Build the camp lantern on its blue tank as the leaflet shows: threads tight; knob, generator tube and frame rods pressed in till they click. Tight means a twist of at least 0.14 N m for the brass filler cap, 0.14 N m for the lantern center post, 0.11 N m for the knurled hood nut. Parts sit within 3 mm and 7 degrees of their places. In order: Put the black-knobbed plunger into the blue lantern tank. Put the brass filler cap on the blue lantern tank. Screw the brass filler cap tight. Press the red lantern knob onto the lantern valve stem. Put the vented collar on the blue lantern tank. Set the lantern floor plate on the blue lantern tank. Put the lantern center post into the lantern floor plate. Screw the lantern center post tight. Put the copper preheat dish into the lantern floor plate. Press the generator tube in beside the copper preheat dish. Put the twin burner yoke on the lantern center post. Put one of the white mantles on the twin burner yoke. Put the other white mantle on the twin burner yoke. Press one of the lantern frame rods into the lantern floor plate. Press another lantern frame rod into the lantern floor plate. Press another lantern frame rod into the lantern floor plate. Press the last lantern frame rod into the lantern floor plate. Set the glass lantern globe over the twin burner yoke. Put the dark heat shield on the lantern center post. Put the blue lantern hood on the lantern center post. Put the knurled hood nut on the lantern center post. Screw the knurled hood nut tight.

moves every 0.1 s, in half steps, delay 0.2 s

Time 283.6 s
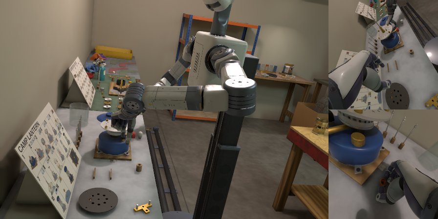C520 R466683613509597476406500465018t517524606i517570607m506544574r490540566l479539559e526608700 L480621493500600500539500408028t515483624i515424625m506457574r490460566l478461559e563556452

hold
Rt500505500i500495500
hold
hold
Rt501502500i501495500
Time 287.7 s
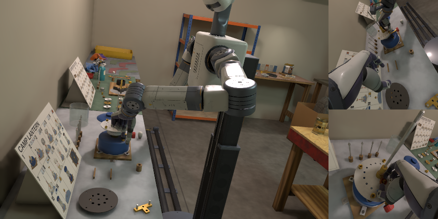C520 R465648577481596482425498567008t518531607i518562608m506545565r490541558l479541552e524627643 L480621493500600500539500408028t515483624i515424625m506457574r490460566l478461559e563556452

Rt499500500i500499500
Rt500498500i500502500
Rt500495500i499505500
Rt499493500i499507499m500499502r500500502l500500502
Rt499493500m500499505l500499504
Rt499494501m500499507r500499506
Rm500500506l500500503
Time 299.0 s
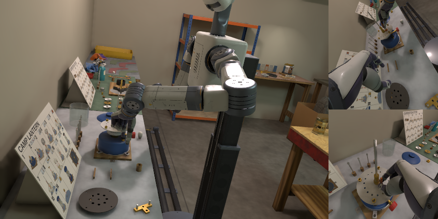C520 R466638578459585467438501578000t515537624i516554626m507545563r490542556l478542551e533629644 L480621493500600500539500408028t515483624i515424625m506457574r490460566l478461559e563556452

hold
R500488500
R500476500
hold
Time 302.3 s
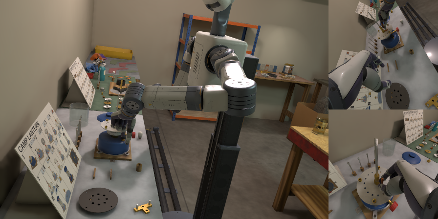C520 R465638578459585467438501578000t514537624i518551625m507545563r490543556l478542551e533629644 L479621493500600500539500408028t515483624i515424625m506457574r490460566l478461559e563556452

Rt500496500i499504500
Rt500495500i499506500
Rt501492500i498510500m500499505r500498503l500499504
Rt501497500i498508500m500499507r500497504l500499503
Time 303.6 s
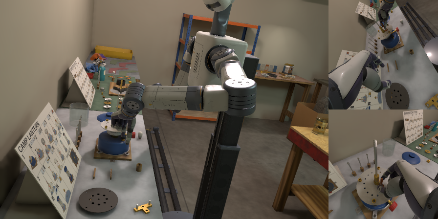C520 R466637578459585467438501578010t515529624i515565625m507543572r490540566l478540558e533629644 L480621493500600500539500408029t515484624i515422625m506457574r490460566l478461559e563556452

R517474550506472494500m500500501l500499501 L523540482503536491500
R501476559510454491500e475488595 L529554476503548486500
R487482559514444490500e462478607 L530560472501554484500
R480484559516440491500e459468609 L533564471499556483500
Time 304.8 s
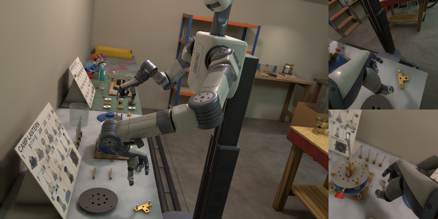C520 R464626611503597477401500484028t515517624i515577625m506543574r490540566l478539560e519606699 L500656477523596482438500421053t515500624i515407625m506457574r490460566l478461559e540573461

R486484554517440506500 L524558485492534493500
R486484554515440507500 L511548491495518496500
R487486552511442510500 L503528497
R489488547511446510500
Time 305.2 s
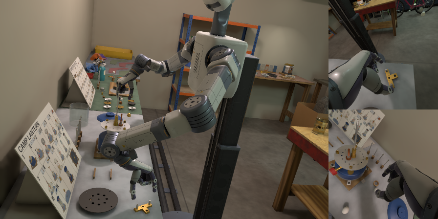C520 R461623622506600492417500444028t515517624i515577625m506543574r490540566l478539560e517590712 L505667473523593471420500440053t515500624i515407625m506457574r490460566l478461559e537579464

R492490537509458510500
R496494526506470506500
R497498514501484503500
hold
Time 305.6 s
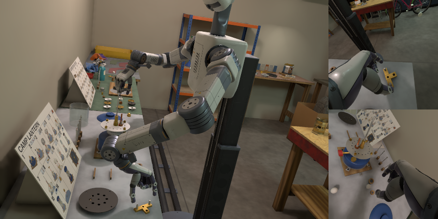C520 R459621631501600500438500421028t515517624i515577625m506543574r490540566l478539560e518581719 L505668473522593470420500440053t515500624i515407625m506457574r490460566l478461559e536579465

R500500500500500500500
R500500500
L500502500
L503516499
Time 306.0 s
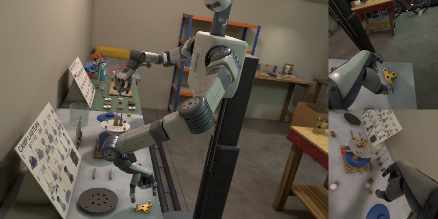C520 R459621631500600500440500420028t515517624i515577625m506543574r490540566l478539560e519580719 L505668473522593470420500440053t515500624i515407625m506457574r490460566l478461559e536579465

L503532499
L500536500
L499530502
L500518500
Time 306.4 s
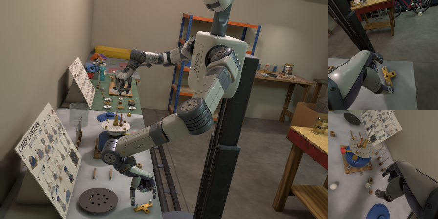C520 R459621631500600500440500420028t515517624i515577625m506543574r490540566l478539560e519580719 L505674472523593470420500440053t515500624i515407625m506457574r490460566l478461559e535582467

hold
hold
hold
L500500500t500493500i500505500
hold
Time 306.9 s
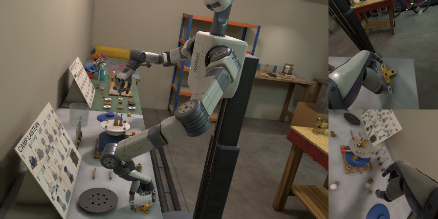C520 R459621631500600500440500420028t515517624i515577625m506543574r490540566l478539560e519580719 L505676472522593470420500440053t515500624i515407625m506457574r490460566l478461559e535584468

Lt500494500i500505500
Lt500494500i500505500
Lt500495500i500505500
Lt500495500i500505500
Lt500499500i500501500
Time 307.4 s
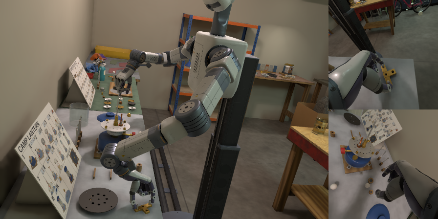C520 R459621631500600500440500420028t515517624i515577625m506543574r490540566l478539560e519580719 L505676472522593470420500440041t515491624i515414625m506457574r490460566l478461559e535584468

Lt500494500i500507500m500500499r500500499
Lt501488500i501512500m500500497r500500497l501499497
Lt501485499i501515499
L499486502t501485499m500500497r500500497
L499462504t501485499i501515499m500500497r500500497l501499498
L497438527500494500500m500500497l500500498
L494426563500484500500m500500497r500500497l500500498e511468480
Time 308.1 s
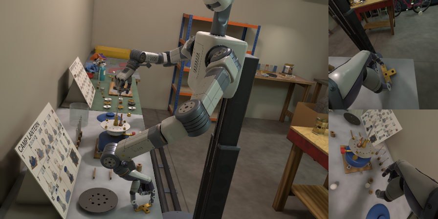C520 R459621631500600500440500420028t515517624i515577625m506543574r490540566l478539560e519580719 L505674473522593470420500440038t515490624i515416625m506457571r490460563l479460556e536582466

L488424591500476500500m500500497r500500497l500500498e504474487
L488424606500472500500e498482493
L488428612501470498500m500500497r500499497l500499498e497488497
L488428612501470498500e491494501
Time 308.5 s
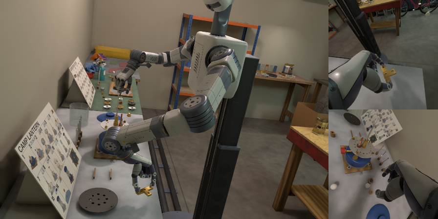C520 R459621631500600500440500420028t515517624i515577625m506543574r490540566l478539560e519580719 L504659487525593473428499431039t515490625i515416625m506456567r490460559l479460553e537576463

L488430612503470499500e486494504
L486430611502470501500m500499498r500499499l500499499
L480430611500470500500
L474426609500468500500
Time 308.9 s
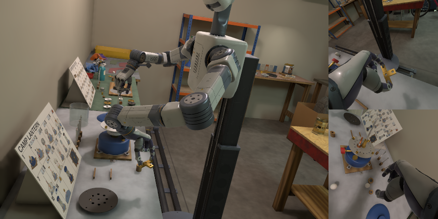C520 R459621631500600500440500420028t515517624i515577625m506543574r490540566l478539560e519580719 L501644510531593479444500417039t515490625i515416625m506456564r490459557l478459552e535575464

L464426606503468499500r499499499
L454426600503468499500e449492525
L442428597500470500500
L434428590500470500500
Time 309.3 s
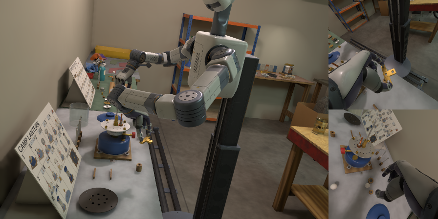C520 R459621631500600500440500420028t515517624i515577625m506543574r490540566l478539560e519580719 L495629533535593486463500407039t515490625i515416625m506455563r490458556l478458551e526574468

L427428585502470501500
L424428582502470501500
L423428584500470500500
L423428584500470500500e436470552
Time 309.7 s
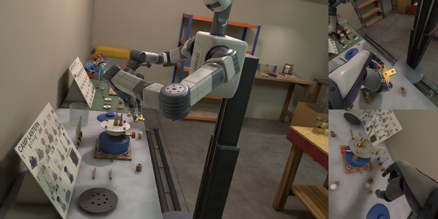C520 R459621631500600500440500420028t515517624i515577625m506543574r490540566l478539560e519580719 L481614551537593494484500401039t515490625i515416625m506455563r489457556l478458551e513572476

L427432581500472500500e442466552
L427432579501472503500e446464554
L444460561501478503500
L464498539499486502500
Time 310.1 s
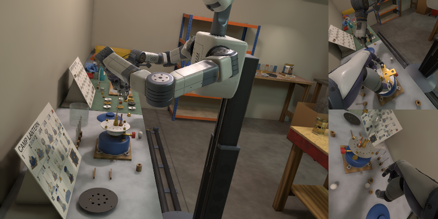C520 R459621631500600500440500420028t515517624i515577625m506543574r490540566l478539560e519580719 L466599569538592501505500400039t515490625i515416625m506455563r489457556l478458551e501566488

L484520518500492500500
L494516504
hold
hold
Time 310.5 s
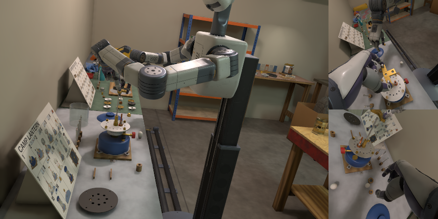C520 R459621631500600500440500420028t515517624i515577625m506543574r490540566l478539560e519580719 L459598577537593505514500401039t515490625i515416625m506455563r489457556l478458551e498566492

hold
L500502500499502496500
L498504499498504493500
L499510497499504496500
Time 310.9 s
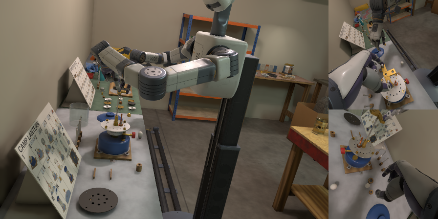C520 R459621631500600500440500420028t515517624i515577625m506543574r490540566l478539560e519580719 L459598577537593505514500401039t515490625i515416625m506455563r489457556l478458551e498566492

L500512500501502498500
L500512500
L500510500
L500506500
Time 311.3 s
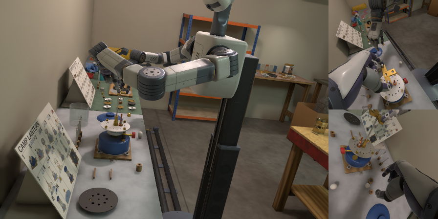C520 R459621631500600500440500420028t515517624i515577625m506543574r490540566l478539560e519580719 L459600576540591504512499401039t515490625i515416625m506455563r489457556l478458551e497567494

hold
L500500500
hold
L500504500
L500520500
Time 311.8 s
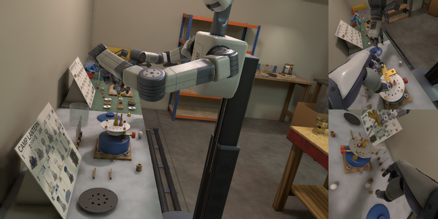C520 R459621631500600500440500420028t515517624i515577625m506543574r490540566l478539560e519580719 L459601576540591504512499401039t515490625i515416625m506455563r489457556l478458551e497567494

L500542500
L500556500
L500560500
L500560500e505520504
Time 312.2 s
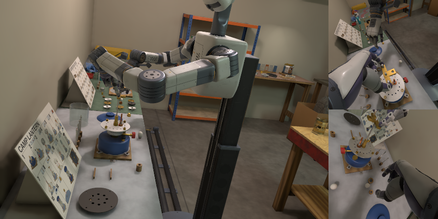C520 R459621631500600500440500420028t515517624i515577625m506543574r490540566l478539560e519580719 L459607576540591504512499401039t515490625i515416625m506455563r489457556l478458551e498571494

L500562500
L500560500
L502560501
L500548500
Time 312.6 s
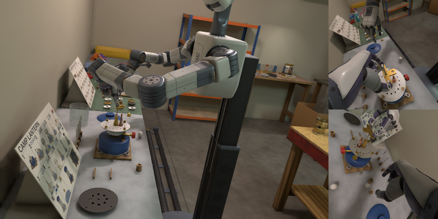C520 R459621631500600500440500420028t515517624i515577625m506543574r490540566l478539560e519580719 L459620576541591504512499401039t515490625i515416625m506455563r489457556l478458551e499576496

L500534500
L500516500
hold
hold
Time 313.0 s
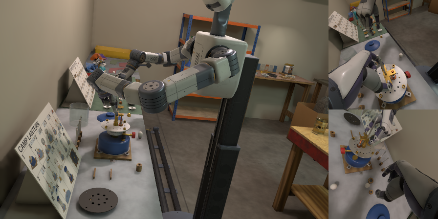C520 R459621631500600500440500420028t515517624i515577625m506543574r490540566l478539560e519580719 L459629576541591504512499401039t515490625i515416625m506455563r489457556l478458551e500580497

Lt500488499i501511499
Lt500496500i500504500
Lt500501500i500499500
Lt500503500i500497500
Lt500505500i500495500
Lt500507500i500493500m500501505r500500503l501502503
Lt500505500i500495500m500502507r500501504l500501503
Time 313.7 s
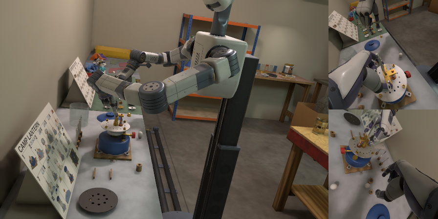C520 R459621631500600500440500420028t515517624i515577625m506543574r490540566l478539560e519580719 L459629576540591504512499401043t515492625i515414625m506455563r489457556l478458551e500580497

Li500498500m500501509r501502507l500501504
Lm500500506r500501504l500501502
Lm500499504r500499504l501502504
Lr500500502
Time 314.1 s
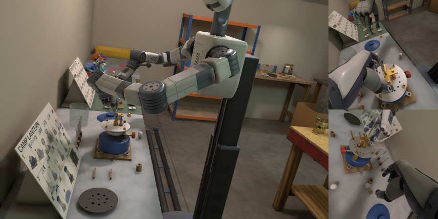C520 R459621631500600500440500420028t515517624i515577625m506543574r490540566l478539560e519580719 L459629576540591504512499401050t515498625i515408625m506457571r490459562l478459555e500580497

Lr500500502l501501503
Lm500500501
R500504500t500501500i500499500 L500496500r500501501l500500501
R494524498499500497500t500506499i500494499m500500499r500500499l500500499 L500474500r500501501
R489548494497498495500t500501500i500499500m500500501r500500499l501500500 L500444500
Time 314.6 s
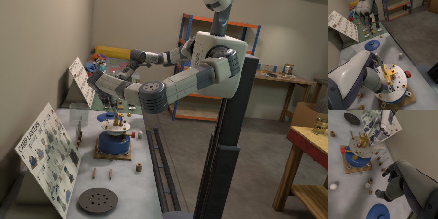C520 R459621631500600500440500420028t515517624i515577625m506543574r490540566l478539560e519580719 L459629576540591504512499401050t515498625i515408625m506456574r490459565l479461559e500580497

R482578492494496492500t500506499i500494499m500500499l501500499 L500406500499498504500e492454480
R474602489492496491500t500498501i500501501m500500501r500500501l500500501 L500380500498496506500e492438474
R472614490493496489500i500501500 L503368497499494508500e494436473
R470618490493496489500t500497501 L507366492499494508500e498438474
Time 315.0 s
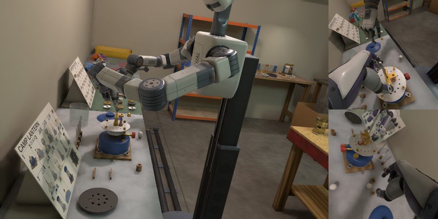C520 R456633630505600497442500419021t515522624i515572625m506543574r490540566l479539559e518587715 L459615576538592504513499401050t515498625i515408625m506456574r490460566l478461559e499571493

R472614489492496491500 L520374473499492510500e511436460
R477606488492498491500 L536388449498492512500
R485582493 L556420420499492510500
R495554496498500499500 L570454399499494510500
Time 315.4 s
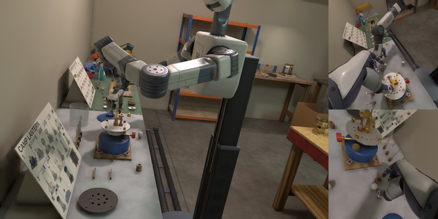C520 R450657628513599491444500417025t515519625i515575625m506543574r490540567l478539560e516598705 L461588573531595505519499402050t515498625i515408625m506456574r490460566l478461559e502558484

R501526498 L578480387497494508500
L581494384497494508500
L580500386497494508500e630488419
R499500502 L580504386497494508500e644484428
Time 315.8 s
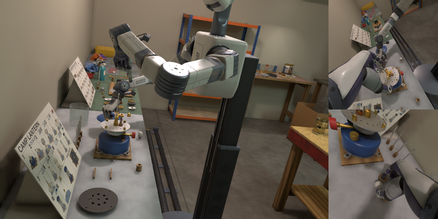C520 R449667627515598490444500417025t515519625i515575625m506543574r490540567l478539560e516601702 L475579552524597505524499403050t515498625i515408625m506456574r490460566l478461559e522556465

L580510388497494508500e649478445
L577522391497494508500
L566552404497494509500
L553584423497492509500
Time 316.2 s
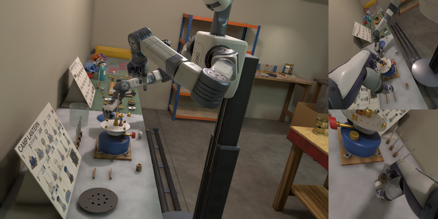C520 R449667627514598490444500417025t515519625i515575625m506543574r490540567l478539560e516601702 L492580528517599504529499404050t515498625i515408625m506456574r490460566l478461559e554552453

L533612452497492509500
L517630474497494509500
L507638492495494509500
L501638498495494509500
